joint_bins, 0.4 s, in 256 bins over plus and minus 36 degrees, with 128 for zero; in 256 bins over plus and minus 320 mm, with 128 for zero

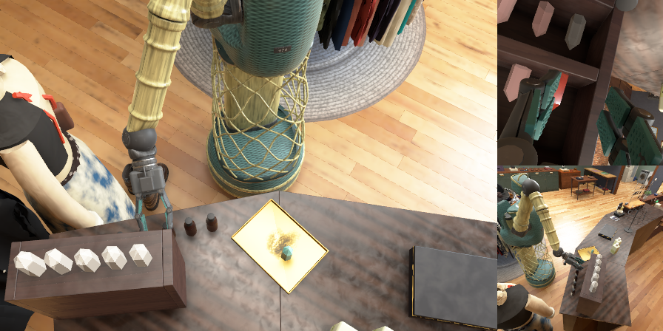R joints 154 5 -31 120 127 -39 -141, 759 -492 205, 87 0 -49, 1 100 0, 54. Torso joints 792. Camera 1169 -373 1351, -41 12 -90, 22 98 3

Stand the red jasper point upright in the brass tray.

118 125 127 117 147 138 132 123 128
